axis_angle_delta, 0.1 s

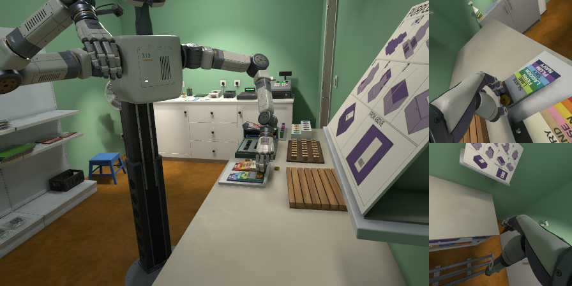R 457 -326 524, 0 0 -100, 100 0 0, 96, tips 15 -12 123, 21 106 124, 4 106 125, -13 107 122, -28 104 102. L 430 310 63, -1 0 -100, -55 83 0, 29, tips 15 -25 124, 24 -69 125, 6 -69 125, -10 -40 66, -21 -39 59. Base. Camera 1233 -605 559, -74 60 -29, 64 77 -5

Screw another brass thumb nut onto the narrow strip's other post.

right position: 0.0 0.0 0.0
left position: 0.0 -0.1 0.0; rotation: 0.00 0.00 1.00 5.0; thumb: 0.0 -0.1 0.0; index: 0.0 0.1 0.0; middle: 0.0 0.1 0.0; ring: 0.0 0.0 0.1; little: 0.0 0.0 0.0
base: 0.0 0.0 0.0
